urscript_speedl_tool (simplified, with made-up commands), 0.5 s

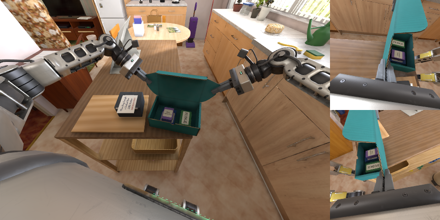R 213 311 367, -71 68 15, 22 1 98, 2. L -74 311 434, 73 67 -16, -22 0 -98, 2. Base. Head 19 50. Camera 1307, 0 77 64, 100 0 0

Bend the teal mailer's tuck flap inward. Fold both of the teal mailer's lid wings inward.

right: speedl(in_tool([0.008, -0.045, 0.014, -0.83, -0.01, 0.78]), a=5)
right: rq_move(255)
left: speedl(in_tool([0.008, 0.044, 0.012, 0.84, -0.02, -0.75]), a=5)
left: rq_move(254)
set_base([0.000, 0.000, 0.000])
set_head([0.00, 0.00])
